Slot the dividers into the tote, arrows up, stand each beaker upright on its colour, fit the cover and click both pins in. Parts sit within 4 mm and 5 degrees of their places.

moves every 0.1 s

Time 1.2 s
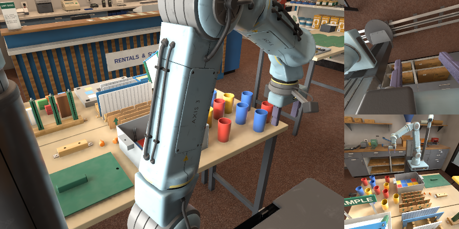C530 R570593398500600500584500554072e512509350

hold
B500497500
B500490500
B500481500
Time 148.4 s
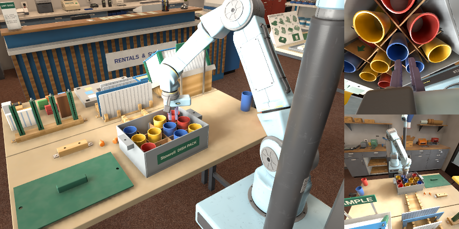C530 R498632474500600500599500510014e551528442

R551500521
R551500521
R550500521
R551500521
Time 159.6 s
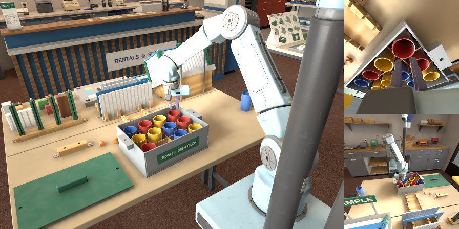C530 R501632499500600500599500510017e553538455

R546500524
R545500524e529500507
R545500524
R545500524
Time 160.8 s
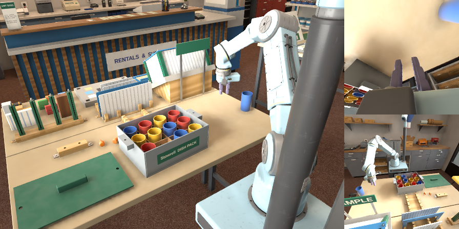C530 R558632531500600500599500511020e586543464

R545502524
R546504524500500500500
R543507523e521522511
R539509522
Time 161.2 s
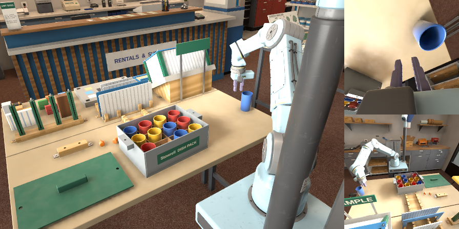C530 R580634543500600500599500511020e594551468

R530508516
R518506510
R508503504
hold
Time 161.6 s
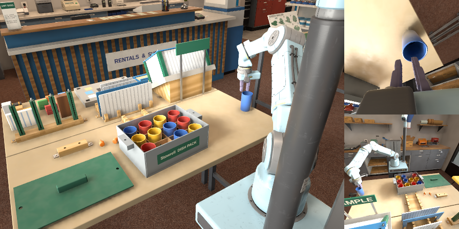C530 R587637547500600500599500511020e598557471

R500500500
hold
hold
R499504502
R499507505
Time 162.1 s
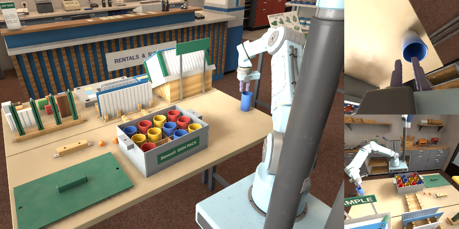C530 R587638548500600500599500511020e598558472

R499509504
R500509501
R501513500
R501515500
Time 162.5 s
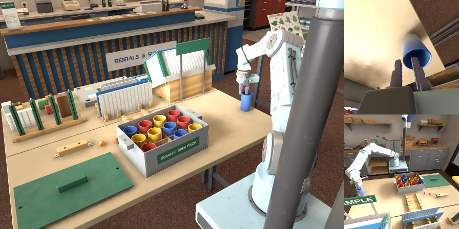C530 R587643549500600500599500511020e598561473

R501514500
R502510500
hold
R501502500
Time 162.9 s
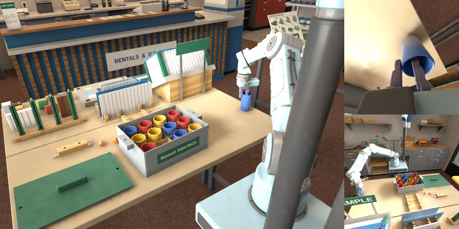C530 R588646549500600500599500511020e598563474

R500500500500500500480
hold
hold
hold
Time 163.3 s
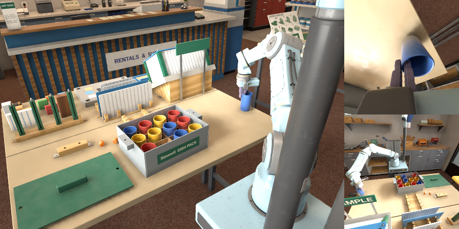C530 R588646549500600500599500511005e598563474

hold
hold
hold
hold
R500492500
